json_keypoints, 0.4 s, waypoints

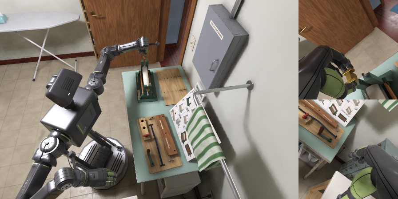R 340 -257 292, 1 0 -100, 82 57 1, 96, tips 15 -12 123, 21 106 124, 4 106 125, -13 107 122, -28 104 102. L 199 721 249, 1 0 -100, 43 -90 1, 26, tips 15 -27 124, 22 -67 126, 4 -68 126, -12 -61 122, -28 -63 110. Base. Camera 595 -357 1212, -17 56 -81, 94 34 3
{"right": {"points": [338.8, -257.0, 412.2, 292.2, -290.2, 291.8, 387.4, -223.8, 292.6], "thumb": [14.9, -12.1, 123.1], "index": [21.1, 105.7, 124.2], "middle": [4.0, 106.3, 125.3], "ring": [-12.5, 106.7, 121.6], "little": [-28.1, 104.4, 102.2]}, "left": {"points": [198.1, 721.3, 368.9, 209.2, 700.6, 249.1, 189.5, 741.7, 248.8], "thumb": [15.1, -27.0, 124.1], "index": [21.9, -67.2, 125.7], "middle": [4.5, -67.9, 125.8], "ring": [-12.2, -60.5, 121.7], "little": [-28.0, -63.2, 109.6]}, "base": [0.0, 0.0, 0.000]}

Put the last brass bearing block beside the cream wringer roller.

{"right": {"points": [338.6, -257.5, 412.1, 292.1, -290.5, 291.6, 387.3, -224.1, 292.6]}, "left": {"points": [203.6, 722.3, 324.6, 207.8, 710.2, 204.3, 194.0, 737.3, 205.0], "thumb": [18.1, -52.0, 116.1], "index": [20.9, -51.6, 120.8], "middle": [4.0, -58.2, 122.9], "ring": [-12.2, -60.4, 121.8], "little": [-27.9, -63.2, 109.6]}, "base": [-0.1, -0.2, 0.000]}
